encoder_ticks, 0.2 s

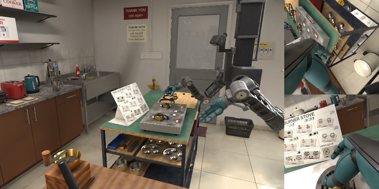R joints 28 19 -31 123 8 -80 92, 571 -54 1046, 41 65 -64, 85 -53 0, 32, tips 15 14 125, 15 79 125, 6 44 75, -10 40 65. L joints 143 122 -105 103 -80 95 56, 346 642 1105, 71 29 -64, -3 92 38, 96, tips 15 12 123, 21 -106 124, 4 -106 125, -13 -107 122. Torso joints 337. Base. Camera 521 1617 1496, 16 -95 -26, -99 -16 0
2361,2266,1693,3443,2140,1136,3089,32,15,14,125,15,79,125,6,44,75,-10,40,65,3672,3441,855,3217,1139,3132,2690,96,15,12,123,21,-106,124,4,-106,125,-13,-107,122,337,0,0,2048

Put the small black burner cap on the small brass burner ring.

2315,2313,1744,3487,2115,1117,3117,32,15,14,125,15,79,125,6,44,75,-10,40,66,3672,3442,855,3218,1139,3131,2690,96,15,12,123,21,-106,124,4,-106,125,-13,-107,122,338,0,0,2048
